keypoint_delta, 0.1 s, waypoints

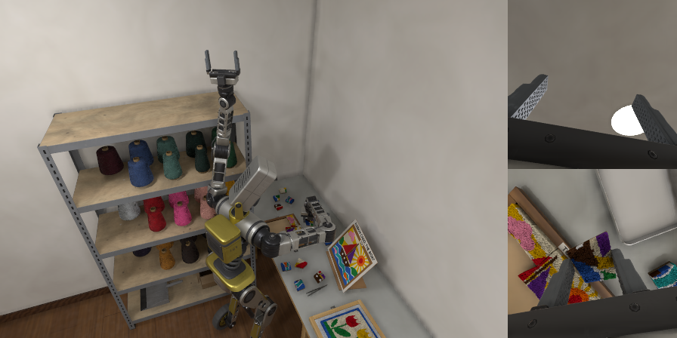R 314 1380 1379, 4 97 23, 99 0 -16, 50. L -140 318 1259, -3 -100 -9, -97 1 24, 110. Base. Camera 1473, -2 58 82, 100 3 0

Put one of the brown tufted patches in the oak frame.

R427503465494501488486502510 L500501500 B500500500
